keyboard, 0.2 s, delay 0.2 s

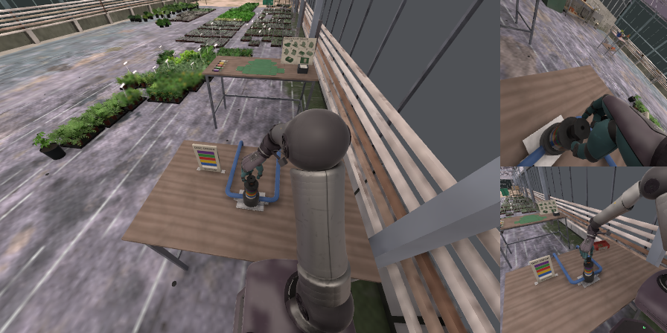R 6 586 446, 0 100 0, -96 0 -29, 30, tips 15 16 125, 15 77 126, 6 44 74, -10 40 66, -22 39 59. Base. Camera 777, 0 75 66, 100 0 0

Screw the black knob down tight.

> d1 e23 x21 thumb 0 0 -1 index 1 0 -1 ring 0 1 -1
